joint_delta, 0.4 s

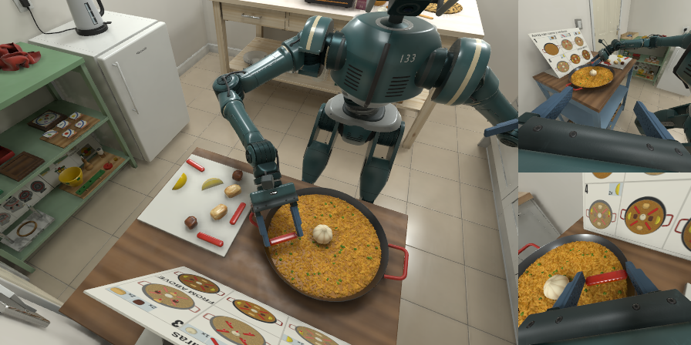R joints 72 41 -77 89 -112 35 10, 637 -96 71, 63 55 -55, 66 -76 -1, 74. L joints -21 50 63 128 128 -84 131, 296 321 234, 47 -82 -31, -88 -42 -22, 110. Torso joints 345. Base. Camera 939 -23 664, -60 -27 -76, -40 92 -1

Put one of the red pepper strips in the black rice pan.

R481458488463515473455497 B500500500
